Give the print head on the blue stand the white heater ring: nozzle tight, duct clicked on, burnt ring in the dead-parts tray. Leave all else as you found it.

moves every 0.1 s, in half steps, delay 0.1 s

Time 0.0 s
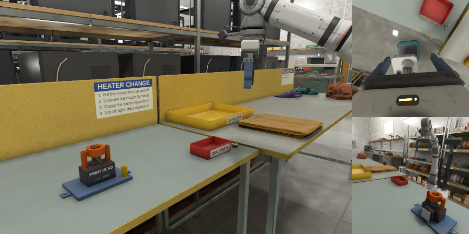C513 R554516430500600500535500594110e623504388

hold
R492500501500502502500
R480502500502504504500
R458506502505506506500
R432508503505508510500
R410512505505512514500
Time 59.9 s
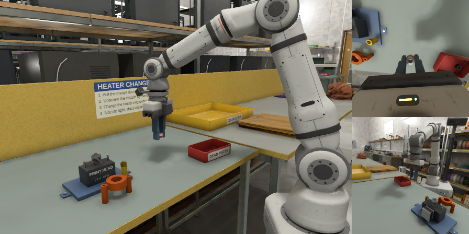C513 R481560441500600500556500583021e560467406

R406488443498518502500
R406490443498516502500
R406492443500512500500
R408496443500510500500
R410500445500508502500
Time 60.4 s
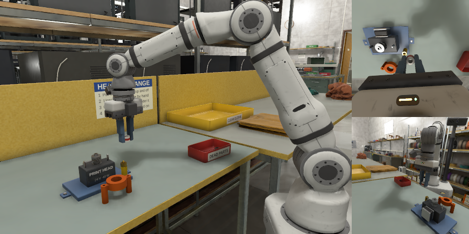C513 R456557426500600500568499573021e543475404

R423508453498506502500
R442514464
R468520479
R487520493
R498512500
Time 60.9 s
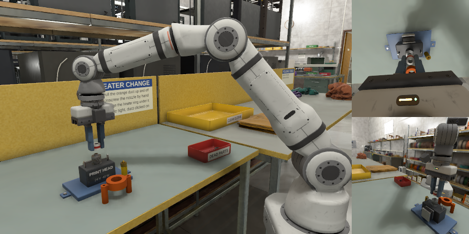C513 R438560415500600500571500570021e529484401

hold
R502500500
hold
hold
R500502500
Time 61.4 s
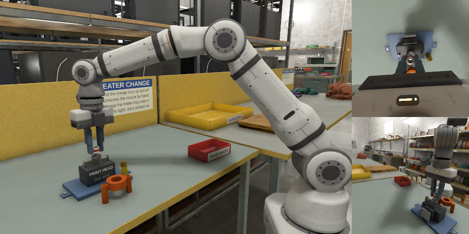C513 R438562415500600500571500570021e528484401

R500504500
R500506500
R500508500
R500510500
R500508500
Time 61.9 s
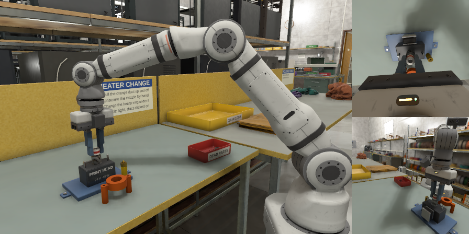C513 R438563415500600500571500570021e528485401

R500506500
hold
hold
hold
R500498500500500500511
hold
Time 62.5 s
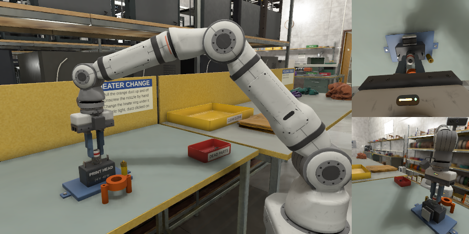C513 R438565415500600500571500570021e528485401

hold
hold
R502494500
R502486500
R504474502
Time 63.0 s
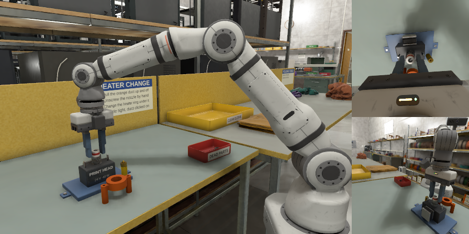C513 R438564415500600500571500570032e528485401

R510466503500498500500
R529472509500492500500
R556486517500486500500
R571500523500482500500
R575508523500480500500
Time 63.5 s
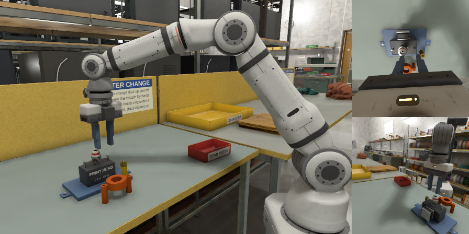C513 R446558418500600500566501575032e534480402

R560524518502482500500
R535546511502484500500
R515552505500490498500
R502542502
R500524500
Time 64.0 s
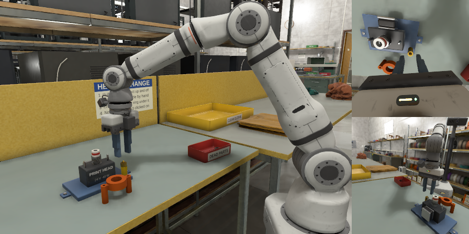C513 R457566421500600500555500583032e542475402

hold
hold
hold
R502506500
R502514500
R500524500
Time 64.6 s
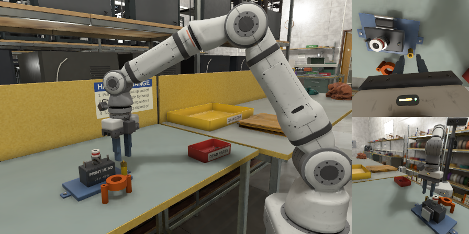C513 R457570421500600500555500583032e541476402

R498528500
R500524500
R500516500
hold
hold
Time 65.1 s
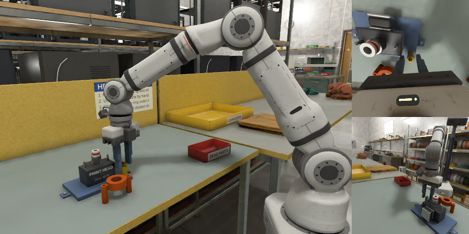C513 R457576421500600500555500583032e539477403

R502500500500500500468
hold
hold
hold
hold
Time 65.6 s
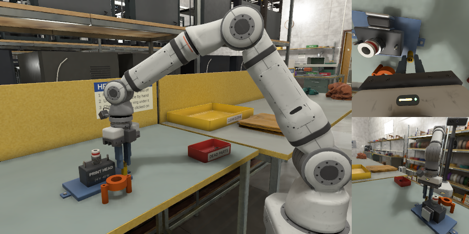C513 R457576421500600500555500583018e539477403

hold
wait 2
R500488500
R500474500
R500456500
R500438500500496502500
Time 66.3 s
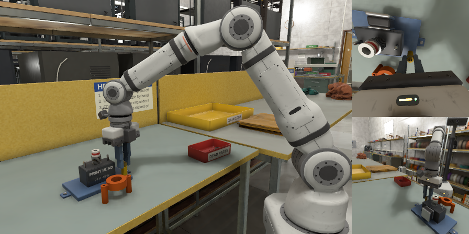C513 R457575421501600500555500584017e539477403

R502450500500476502500
R498460500500452500500
R500458500500428500500
R502458500500410500500
R500462500500402500500
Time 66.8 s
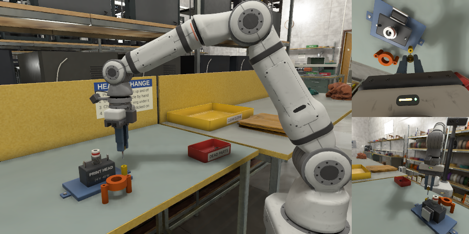C513 R457562421500600500526500597017e544474402

R500462500500400500500
R498462500500400500500
R492462499502400500500
R483470496502398500500
R475478490500396500500
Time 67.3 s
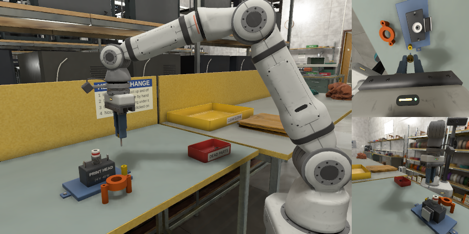C513 R456551421500600500432500573017e545473402

R467486489500396500500
R463494490500396500500
R463500488500396500500
R463500490500398502500
R465498489500400502500
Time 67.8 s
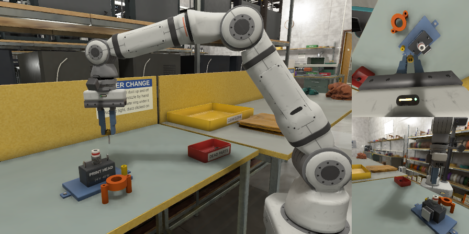C513 R447549418500600500401500487017e538477401

R465500487500400500500
R467508489500402500500
R471516493500406500500
R483522496500422500500
R494526497500444500500
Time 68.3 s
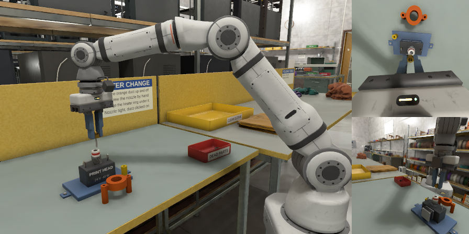C513 R438551415500600500447500415017e530483401

R500524500500470500500
R500516500
R502512500
R502510500
hold
